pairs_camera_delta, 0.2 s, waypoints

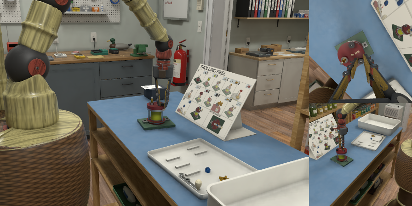R 37 -5 1435, -2 95 30, 99 6 -13, 25. Camera 553, 2 -95 -30

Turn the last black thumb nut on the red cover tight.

position x=+1 y=-16 z=-5 rotation rx=-0.1 ry=+0.0 rz=+0.0 grip=+1
